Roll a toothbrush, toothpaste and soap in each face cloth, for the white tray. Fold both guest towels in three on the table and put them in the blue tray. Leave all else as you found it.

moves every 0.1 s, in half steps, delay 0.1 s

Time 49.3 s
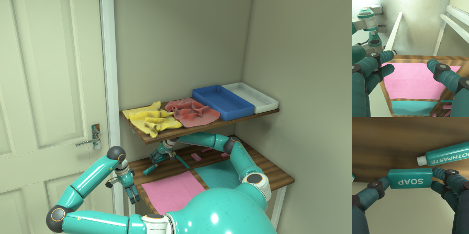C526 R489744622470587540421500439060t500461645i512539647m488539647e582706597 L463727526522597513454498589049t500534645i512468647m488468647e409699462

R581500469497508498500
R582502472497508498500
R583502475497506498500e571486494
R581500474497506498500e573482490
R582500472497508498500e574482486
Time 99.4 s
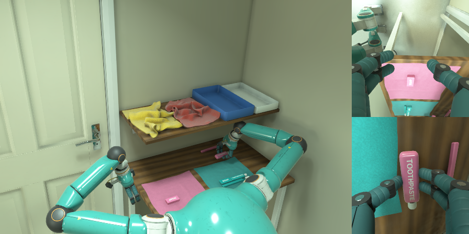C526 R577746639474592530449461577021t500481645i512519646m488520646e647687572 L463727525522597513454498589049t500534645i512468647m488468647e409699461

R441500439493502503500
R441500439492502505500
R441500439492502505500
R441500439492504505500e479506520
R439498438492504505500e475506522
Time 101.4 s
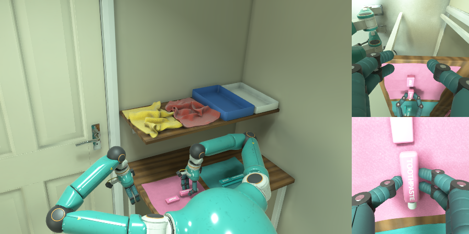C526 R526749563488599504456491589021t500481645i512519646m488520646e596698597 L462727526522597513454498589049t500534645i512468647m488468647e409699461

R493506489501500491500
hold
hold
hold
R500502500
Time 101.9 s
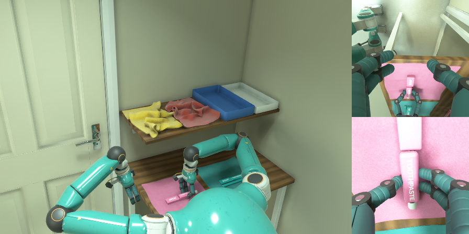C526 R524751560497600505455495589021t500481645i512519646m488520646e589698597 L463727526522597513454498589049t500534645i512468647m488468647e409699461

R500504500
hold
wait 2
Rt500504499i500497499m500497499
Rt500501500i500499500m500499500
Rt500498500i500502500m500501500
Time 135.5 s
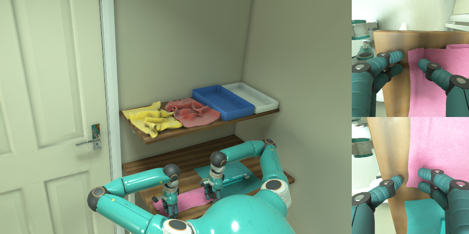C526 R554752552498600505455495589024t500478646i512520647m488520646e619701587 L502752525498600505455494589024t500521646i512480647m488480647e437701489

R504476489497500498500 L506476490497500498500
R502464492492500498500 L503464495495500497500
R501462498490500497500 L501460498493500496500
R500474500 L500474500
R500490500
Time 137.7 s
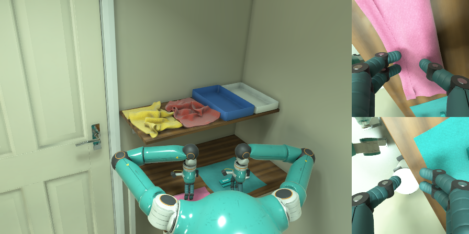C526 R583744553500600500495500600027t500477646i512522647m488521647e655697561 L525744551500600500496500600026t500522646i512478647m488478647e450697544

hold
hold
hold
hold
R527502525500492500500 L522502506501492491500
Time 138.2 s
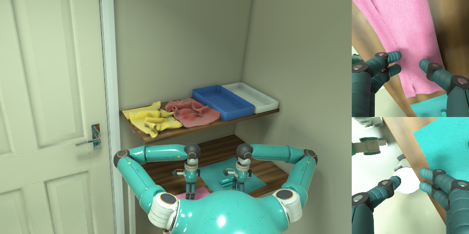C526 R584744553500600500497500600027t500477646i512522647m488521647e657697559 L526744551500600500497500600026t500522646i512478647m488478647e452697548

R551502551500482500500 L547502512503484483500
R564502561500478500500 L556502515503480479500
R564502561502478501500 L556502515503480479500
R562504560502478501500 L554504516503480479500
R560504559503478499500 L555504514503480479500
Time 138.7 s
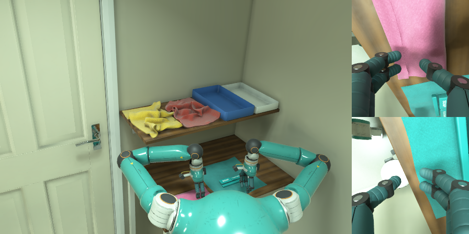C526 R598744566499600500481500598027t500477646i512522647m488521647e669698551 L539744554516599504482499598026t500522646i512478647m488478647e455700550

R557506557501480498500 L556504515501480487500
R553506552501482498500 L559504514499482497500
R552508550500484500500 L559504514501482503500
R550508549502484501500 L559504514501482503500
R549508550503482499500 L559504514499482502500
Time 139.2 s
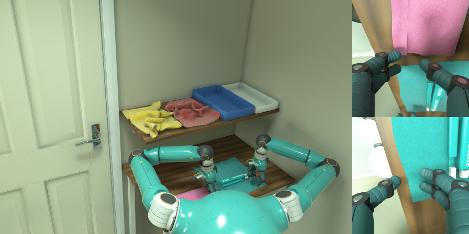C526 R613746581500600499464501593027t500477646i512522647m488521647e676698544 L555745558521598508465500593026t500522646i512478647m488478647e467702556

R546508548501484498500 L556506515498482503500
R531510530500490500500 L546510513496488511500
R516512512 L535514512490496520500
R508512502 L531516511488500523500
R505512503 L528516512488500523500
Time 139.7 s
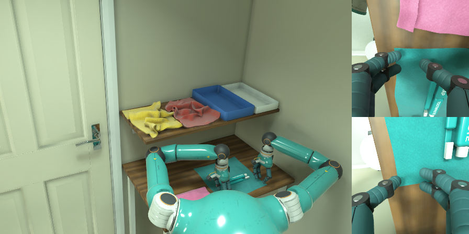C526 R621749589500600500455500589027t500477646i512522647m488521647e678699541 L567748562509600504455500589026t500522646i512478647m488478647e485701561

R503508502 L516512508494500515500
hold
R498500499
hold
hold
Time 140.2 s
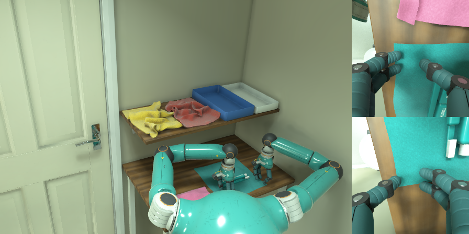C526 R622750589500600500455500589027t500477646i512522647m488521647e678700541 L570750563500600500455500589026t500522646i512478647m488478647e495700562

R498506499 L500504500
R496510500e499496502 L498510499
R496512500 L498512499
R497510501 L500512500
R498512499 L500510500
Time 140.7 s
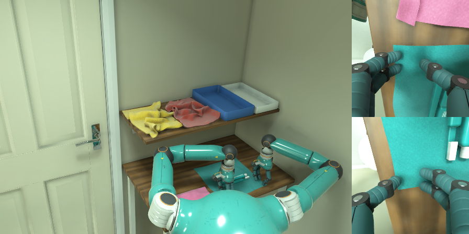C526 R621752589500600500455500589027t500477646i512522647m488521647e678699541 L569752563500600500455500589026t500522646i512478647m488478647e495701562

R500510500 L500508500
L500506500
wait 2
R499504502t500505500i500494500m500495500 L498504503t500494500i500505500m500505500
R498504503 L497504505
R500504504t500505500i500494500 L497504505t500494500m500505500
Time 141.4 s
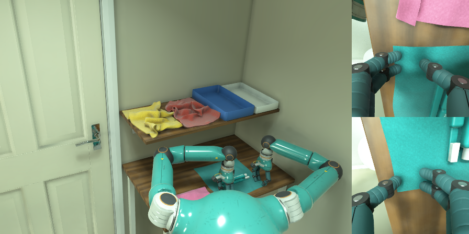C526 R621753589500600500455500589025t500478645i512521647m488520646e678700541 L569753563500600500455500589024t500521646i512480646m488480647e494702562

R500504504t500505500i500494500m500495500 L497504505t500494500i500505500m500505500
R500504504t500505500i500494500m500495500 L497504505t500495500i500504500m500505500
R499504506t500505500i500494500m500495500 L497504505t500495500i500504500m500505500
Rt500505500i500494499m500495500 Lt500495500i500504500m500505500
R498504503t500504500i500494499m500495500 L498504503t500495500i500504500m500505500
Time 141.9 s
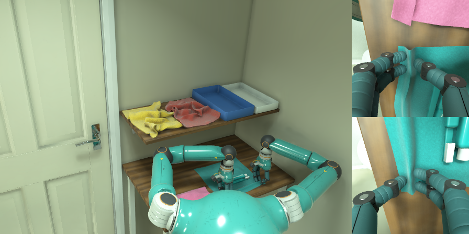C526 R620753590500600500455500589009t500487645i512512647m488513646e677700542 L569753564500600501455500589008t500513646i512487646m488487646e494702562

R498504503t500504500i500495500m500495500 L497504505t500495500i500504500m500505500
R497504505t500504500i500495500m500495500 L497504505t500495500i500504500m500505500
R499504506t500504500i500495500m500496500 L497504505t500495500i500504500m500505500
R500504504t500504500i500495500m500496500 Lt500495500i500505500m500505500
Rt500499500i500495500m500495500 Lt500495500i500505500m500506500
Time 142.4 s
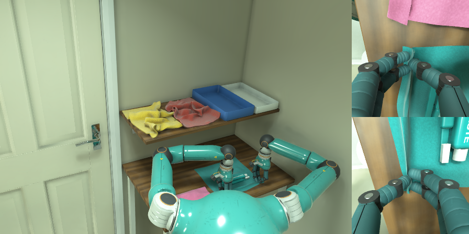C526 R620753591500600500455500589000t500492645i512505647m488506647e676701543 L568753565500600501455500589000t500506646i512492647m488493647e494702562

Rm500494500 Lt500499499i500506499m500502499
Rt500504499i500497499m500498499 L496506502i500507499
Rt500508497i500495497m500497497 Lt500494497i500504498m500505498
Rt500511496i500493496m500495497 L499506502499500502500t500490496i500505497m500508497
Lt500487495i500507496m500510496
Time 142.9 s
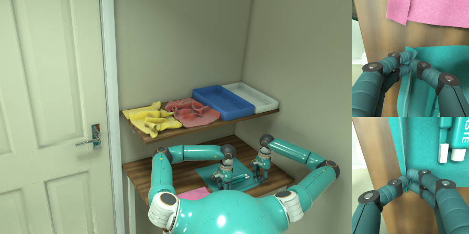C526 R620753591500600500455500589000t500491646i512503648m488504647e676701543 L568753565501600501455500589000t500507646i512494647m488494647e493702562

hold
Li500508497
R501502503 L497504501500500500500t500489495
R500492504 L495492501502500492500
R499480506 L492480505508500484500
R495470513 L490472513511500478500
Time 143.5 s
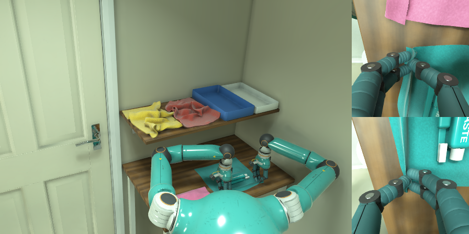C526 R620752592499600500455500589000t500492646i512503647m488504647e676701544 L568752566504600502455500589000t500505646i512493647m488494647e492702562

R490470520 L486472520510500480500e449492493
R487476530498500499500 L482476526506500482500
R484482535497500498500 L481482533504502486500
R483492536495500497500 L480492537499502490500
R483500536494500494500 L480500537494502494500
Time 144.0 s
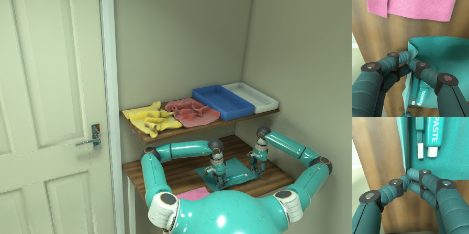C526 R616745599500600498455502589000t500492646i512503647m488504647e671701549 L564746573520598508456502590000t500505646i512493647m488494647e480701560

R482508534491500495500 L482508534488502500500
R483512532491500495500 L483512532487502506500
R488516528 L488514528487500511500
R489516522497500498500 L490514524487500513500
R492514516 L491512518489500514500
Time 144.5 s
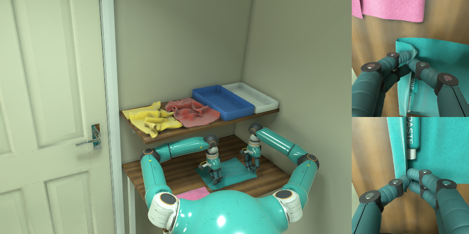C526 R612748607504600491456510589000t500492646i512503647m488504647e660703558 L560748581517599497456510589000t500505646i512493647m488494647e479703560

R494510515 L494510515495500513500
R497506510 L498506508498500508500
hold
hold
L498500499
Ri500493497 Li500508497m500509497
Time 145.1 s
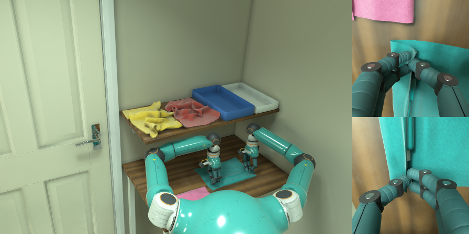C526 R611750610504599491456510589000t500492646i512503647m488504647e657704560 L559750584509599493456510589000t500505646i512493647m488494647e484702561

Rt500503497i500499498m500500498 L501502503t500496497i500502498m500503498
R501502503t500493499i500510499m500510499 L502502504t500508499i500493499m500492499
R498502508t500486500i500517500m500516500 L500502507t500516499i500486499m500485499
R496502511502500501500t500485501i500517500m500515501 L497502510501500503500t500517500i500486500m500484500
R494502510t500491501 L496502511t500511500m500490500
R493500512503498499500t500497500i500505500 L495500513502500504500
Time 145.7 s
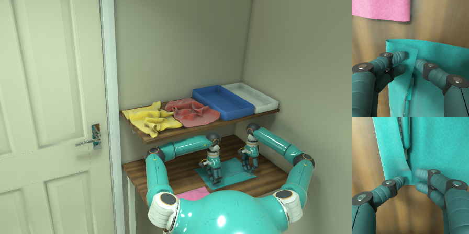C526 R611750611504600491456510589019t500480646i512517647m488517646e656705561 L559750585508599493456510589018t500518646i512483646m488483647e485702561

R488500521504498500500 L489500522504500505500t500501500
R484500530507500504500 L486498531503500507500
R482500534507500504500 L484500535503500507500
R481500535505500503500e473492514 L483500536505500508500
R476500544505500503500 L477500542
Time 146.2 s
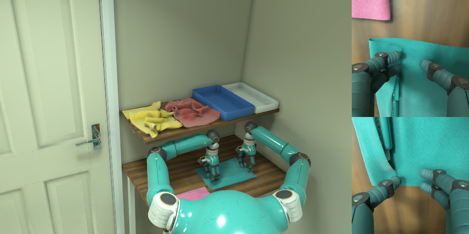C526 R607750617502600495455505589027t500478646i512522647m488521647e652705563 L556750592504600495456506589027t500523646i512478646m488479646e487701562

R474500552 L474500552503500502500
R472502555504500500500 L471502557503500502500
R471500557504500500500 L471500557503500502500
R472500555504500500500 L472500555503500502500
R474500552504500500500 L474500552504500500500
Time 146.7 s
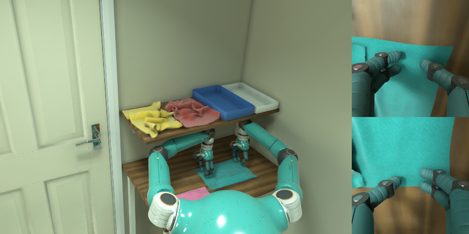C526 R601751630501600498455502589027t500478646i512522647m488521647e637703569 L550751604501600498455502589027t500523646i512478646m488478646e489700562

R482500534 L483500532
L494500510
L500500500502500501500
hold
R500502500 L500502500
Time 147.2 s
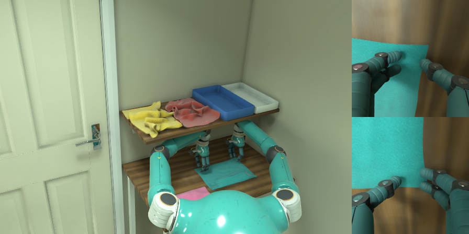C526 R597750638500600500455500589027t500478646i512522647m488521647e627702571 L545751613500600500455500590027t500523646i512478646m488478646e490699562

R500508500 L498508499
R498514499 L498514499
R498514499 L498512499
R498508499 L498508499
R500504500 L500504500
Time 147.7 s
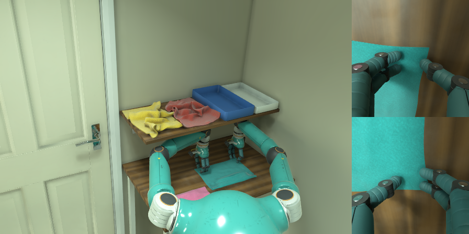C526 R596753638500600500455500589027t500478646i512522647m488521647e627703571 L545753612500600500455500589027t500523646i512478646m488478646e490701562

R500504500 L500504500
hold
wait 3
R501504498t500505500i500495500m500495500 L501502498t500495500i500504500m500505500
R502504497
R502504497t500505500i500495500m500495500 L502502497t500495500i500504500
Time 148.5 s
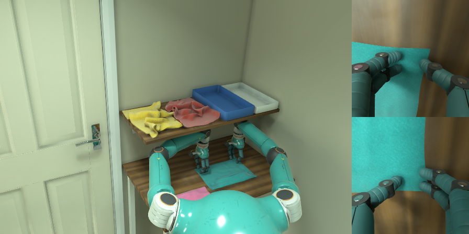C526 R596753638500600500455500589022t500480645i512520647m488519647e627704571 L545753612500600500455500590023t500521646i512480646m488481646e489701562

R502504497t500505500i500495500m500495500 L502502497t500495500i500504500m500505500
R503504495t500505500i500495500m500495500 L502502497t500495500i500504500
R505504496t500505500i500495500m500495500 L502502497t500495500i500504500m500505500
R504504498t500505500i500495500m500495500 L502502497t500495500i500504500m500505500
R502504497t500504500i500495500m500495500 L502502497t500495500i500504500m500505500
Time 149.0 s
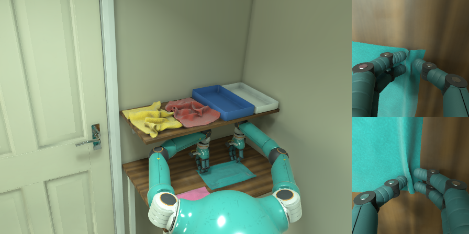C526 R597753637500600500455500589008t500487645i512513647m488512646e630704571 L545753611500600500455500590009t500513645i512486646m488487646e489701562

R503504495t500504500i500495500m500495500 L502502497t500495500i500504500m500505500
Rt500504500i500495500m500495500 L502502497t500495500i500504500m500505500
R503504495t500504500i500495500m500495500 L502502497t500495500i500504500m500505500
Rt500505500i500495500m500495500 L502502497t500495500i500504500m500505500
R504504498t500505500i500495500m500495500 Lt500495500i500504500m500505500
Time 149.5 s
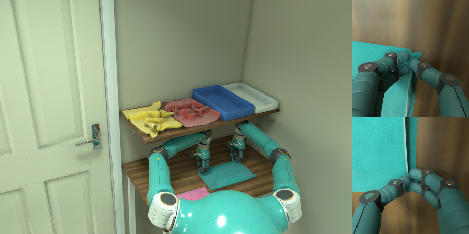C526 R597753636500600500455500589000t500492646i512506647m488506647e631704570 L546753610500600500455500590000t500506646i512491647m488493647e489701562

Rt500504500i500494500m500494500 Lt500499500i500505500m500506500
Rt500505498i500495498m500496498 Li500506500m500506499
Rt500509495i500492496m500492496 Li500507499m500503498
Rt500512495i500491496m500491496 Lt500495498i500503499m500505498
Lt500491496i500504497m500507497
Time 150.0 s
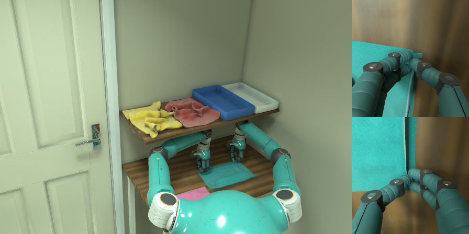C526 R597753636500600500455500589000t500493646i512505648m488505647e632704570 L546753610500600500455500590000t500508647i512495648m488495648e489701562

Ri500491496 Lt500488495i500507496m500510496
hold
hold
hold
R507498497509500505500 L500496496514498497500
R510488492519502511500 L502486489529498494500
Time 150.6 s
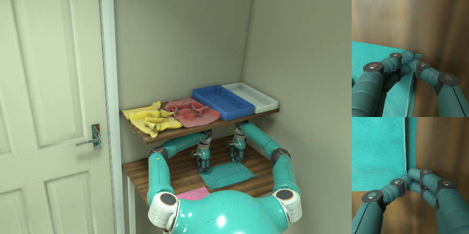C526 R597753636500600500455500589000t500494647i512505648m488505648e632704570 L546753610500600500455500590000t500506646i512498646m488495648e489701562

R511478486525502513500 L503476483536498491500
R511470481527500514500e581496469 L506472478537496489500i500502499
R513466478525500513500e581490462 L508468475538496488500
R516464473522500513500 L513466470536494487500
R520462463521500512500 L515464463533494484500
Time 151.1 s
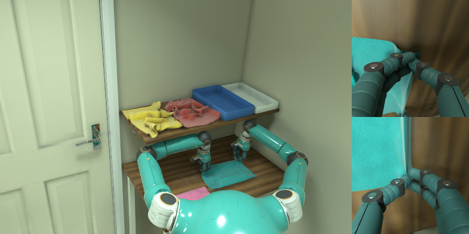C526 R599748633491598519456478587000t500494647i512505648m488505648e652704563 L547748607507596528452478585000t500506646i512499645m488495648e474699559

R522462459517500510500 L517464459527494486500
R516476473510500506500 L512476472515496490500
hold
R502500501
hold
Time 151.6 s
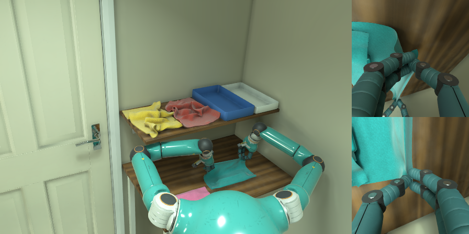C526 R603740625483593534458462583000t500494647i512505648m488505648e665703555 L551739599515585550445465576000t500505646i512499645m488495648e468697556

hold
hold
R513486475 L513486475504500493500
R526474448 L525474447506500485500e493490496
R534474434497500498500 L531474432504502486500e497488498
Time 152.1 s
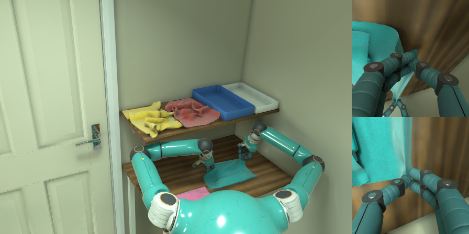C526 R604739623483593533458463583000t500494647i512505648m488505648e666702554 L552739597517585550445466576000t500505646i512499645m488495648e468697556

R534482434492500498500 L533484433498504487500e506494501
R534498434489500496500 L533498436493506491500e513500505
R533506436487500495500 L533508436490506494500
R532520438484500492500 L531518440485508498500
R530528441482500491500 L528526445479508504500
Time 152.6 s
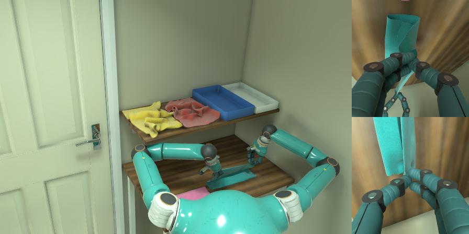C526 R613736606486595528457469585000t500494647i512505648m488505648e676697543 L561736579527583548444473578000t500505646i512499645m488495648e471696557

R526538453485500491500 L525536454477506512500
R521542461486500492500 L523542462476506516500
R517542468487500495500 L517542471474506520500
R513538475487500495500 L514538476473504521500
R510532483489500496500 L513530482474502524500
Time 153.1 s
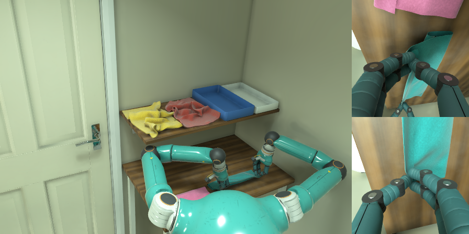C526 R619745593493599514456484588000t500494647i512505648m488505648e680697538 L567745567520594528451485586000t500505646i512499645m488495648e481699561

R508526486491500495500 L510524487477502523500
R506518490493500496500 L507516492481502521500
R503510495495500497500 L505508496486500515500
R501504498 L501504498493500508500
L499502497498500503500
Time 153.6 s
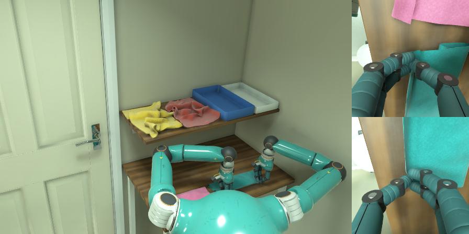C526 R621751589497600507455492589000t500494647i512505648m488505648e680699538 L569751564501600509455493589000t500505646i512499645m488495648e494699562

L498500499
hold
hold
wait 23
R502500497498500499500t500509495i500492496m500492496 L501500498498500499500t500492496i500501499m500509496
R503500495497500498500t500501497i500500498m500500498 L502500497497500498500t500500498i500494501m500500498
